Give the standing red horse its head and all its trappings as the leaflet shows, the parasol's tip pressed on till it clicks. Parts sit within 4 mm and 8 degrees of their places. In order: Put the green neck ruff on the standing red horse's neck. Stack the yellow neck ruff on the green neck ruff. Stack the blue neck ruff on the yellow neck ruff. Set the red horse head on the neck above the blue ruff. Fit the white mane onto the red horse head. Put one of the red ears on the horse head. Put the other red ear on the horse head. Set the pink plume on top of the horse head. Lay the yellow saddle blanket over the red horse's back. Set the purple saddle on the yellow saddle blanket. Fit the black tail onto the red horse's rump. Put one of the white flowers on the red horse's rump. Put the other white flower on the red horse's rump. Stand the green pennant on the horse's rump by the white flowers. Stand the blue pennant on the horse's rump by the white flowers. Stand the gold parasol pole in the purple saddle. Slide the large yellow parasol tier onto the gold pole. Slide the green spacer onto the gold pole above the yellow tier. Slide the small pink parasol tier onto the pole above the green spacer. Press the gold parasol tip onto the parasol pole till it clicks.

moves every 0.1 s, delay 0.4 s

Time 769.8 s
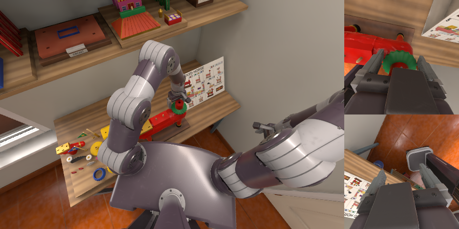C563 R609667294500600500479500402094e586545279 L506684363499600499587501549094e489568330

hold
hold
hold
hold
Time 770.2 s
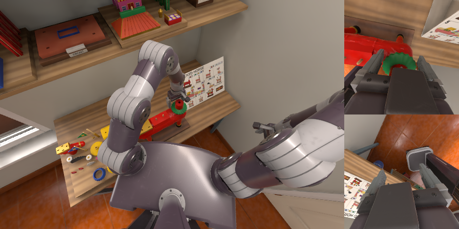C563 R609667294500600500479500402094e586545279 L505684365499600499587501549094e488569331

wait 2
L499491499
L499481499
L496467498
L490458495500499500500
L478457490500496500500
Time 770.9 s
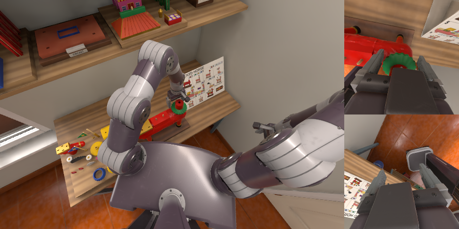C563 R609667294500600500479500402094e586545279 L505684365499600499587501549094e488569331

L466465485500494500500
L456479481499492500500
L450493479499491500500
L449504478500491501500
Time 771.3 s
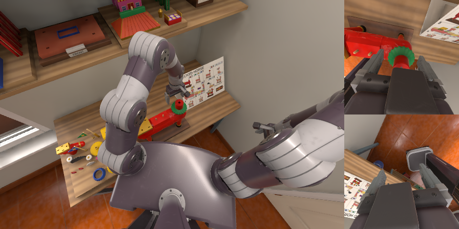C563 R609667294500600500479500402094e586545279 L503670364499600500586500550094e485559325

Re499500500 L448509477500491501500e476492499
L449512477499491501500
L449513476499491501500
L448514476500491501500
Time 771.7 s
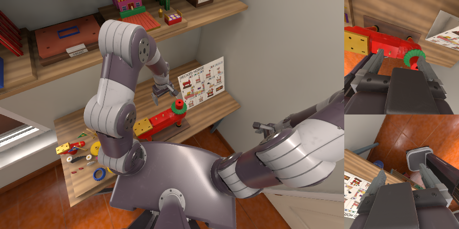C563 R609667294500600500479500402094e586545279 L485662357500600500580500560094e474549318

L449513476500491501500
L450513474500492501500
L451513472500492501500
L453513470500491501500
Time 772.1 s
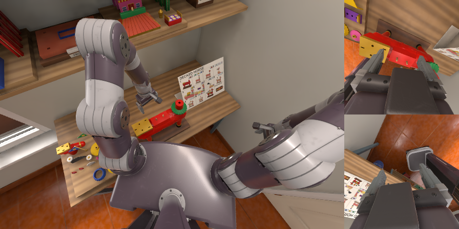C563 R609667294500600500479500402094e586546279 L464668347500600500571500570094e463547318

L454513469500491501500
L456515467500492501500
L458519466500492500500
L462524465499491500500
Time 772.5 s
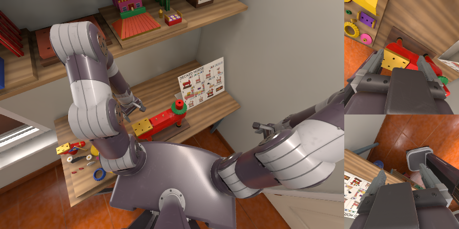C563 R609667294500600500479500402094e586546279 L444674337500600500562500578094e450549318

L467528465500492500500
L471531464500493501500
L474533462500493501500
L478534460499493501500
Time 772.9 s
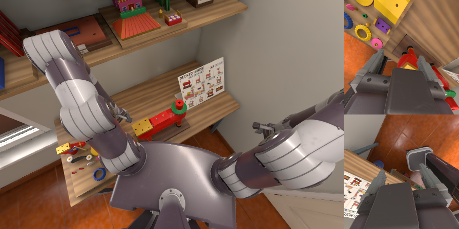C563 R609667294500600500479500402094e586546279 L426682323500600500552500585094e433553317

L480535460499493501500
L482535459500493501500
L485534458500493501500
L488534457499493501500
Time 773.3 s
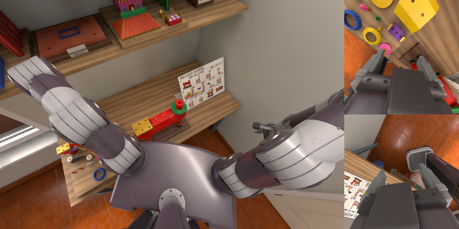C563 R609667294500600500479500402094e586546279 L415695308501600501543499590094e414566311

L490534458499493501500
Re499500500 L492533461499493501500e467540460
L494532466499494501500
L497527479499496501500
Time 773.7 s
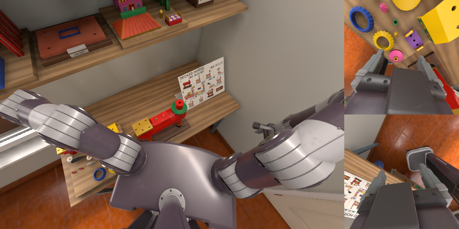C563 R609667294500600500479500402094e586546279 L408710292501600501534499594094e398582297

L499520491
L501511497
hold
L501500500
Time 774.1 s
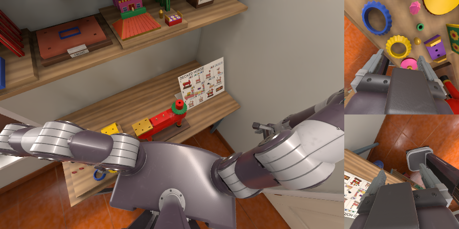C563 R609667295500600500479500402094e586546279 L405724277501600501525499597094e386598280

hold
hold
hold
L502500500
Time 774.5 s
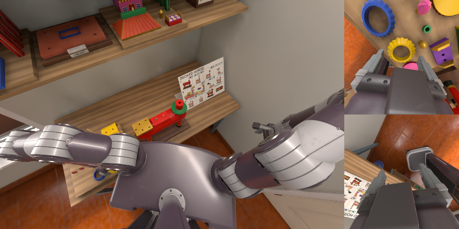C563 R609667294500600500479500402094e586546279 L404728276500600500524500597094e385604277

hold
hold
hold
hold
hold
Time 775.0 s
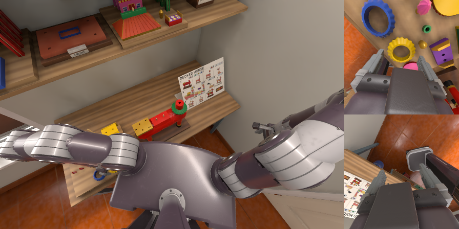C563 R609667294500600500479500402094e586546279 L404728276500600500524500597094e385604277

hold
L501504500500501500500
L501510500
L500515500500501500500
L500517500
L500514500
L500509500
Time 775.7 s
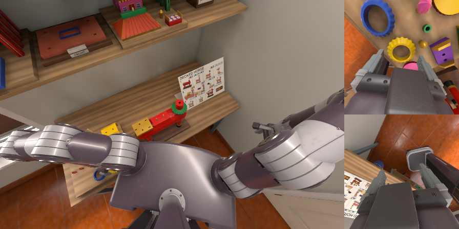C563 R609667294500600500479500402094e586546279 L405729276500600500525500597094e385605277

L500504500
hold
hold
L501500500500500500486
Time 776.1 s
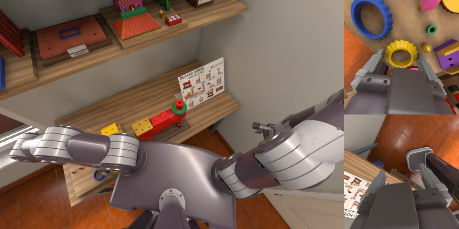C563 R609667294500600500479500402094e586546279 L405736276500600500526500597094e385611277

hold
hold
hold
L501499500
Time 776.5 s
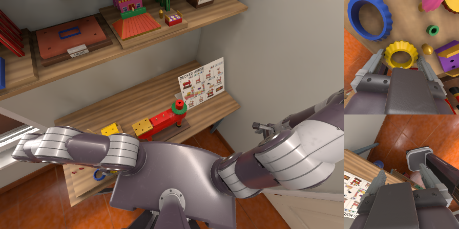C563 R609667294500600500479500402094e586546279 L405737276500600500526500597094e385613277

L501496500
L500494500
L500493500
L500493500
L500495500
hold
